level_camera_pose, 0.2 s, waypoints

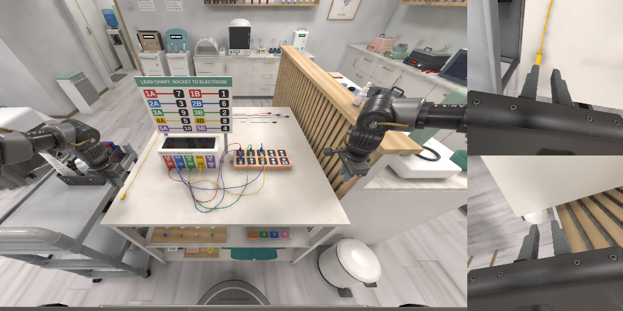R 440 495 380, 20 98 3, 5 -4 100, 21. L -529 598 409, 0 100 -5, 100 0 0, 21. Base. Head 0 45. Camera 693, 0 71 71, 100 0 0
R610624345520598503505496600021 L368650352500600495600500500021 B500500500 E500500

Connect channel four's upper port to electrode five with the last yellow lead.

R619622337525597501501499600021 L365653351500599488600500499021 E501500
